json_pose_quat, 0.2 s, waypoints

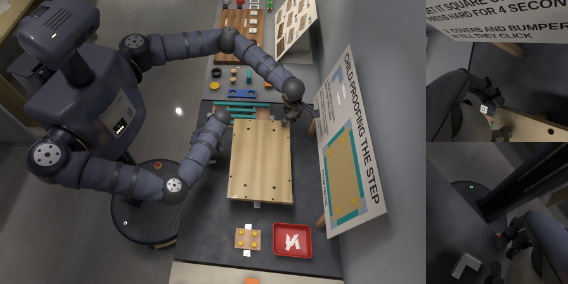R 334 119 58, 9 11 -99, -88 -47 -13, 7, tips 18 31 106, 18 63 108, 6 43 74, -10 40 66, -21 39 60. L 614 317 138, -26 -24 -94, -42 -85 33, 30, tips 14 -25 124, 23 -71 126, 6 -70 126, -10 -41 65, -21 -40 59. Base. Camera 646 -363 1035, -26 47 -85, 92 38 -7
{"right": {"position": [0.334, 0.119, 0.058], "rotation": [0.070, -0.856, 0.512, -0.010], "gripper": 0.007, "thumb": [0.018, 0.031, 0.106], "index": [0.018, 0.063, 0.108], "middle": [0.006, 0.043, 0.074], "ring": [-0.010, 0.040, 0.066], "little": [-0.021, 0.039, 0.060]}, "left": {"position": [0.614, 0.317, 0.138], "rotation": [0.150, 0.955, -0.234, -0.099], "gripper": 0.030, "thumb": [0.014, -0.025, 0.124], "index": [0.023, -0.071, 0.126], "middle": [0.006, -0.070, 0.126], "ring": [-0.010, -0.041, 0.065], "little": [-0.021, -0.040, 0.059]}, "base": [0.000, 0.000, 0.000]}

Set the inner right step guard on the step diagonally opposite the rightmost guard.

{"right": {"index": [0.017, 0.063, 0.108]}, "left": {"position": [0.615, 0.317, 0.136], "rotation": [0.148, 0.956, -0.234, -0.098], "gripper": 0.033, "thumb": [0.015, -0.021, 0.124], "index": [0.023, -0.073, 0.126], "middle": [0.006, -0.073, 0.126], "ring": [-0.010, -0.040, 0.066], "little": [-0.021, -0.039, 0.060]}}
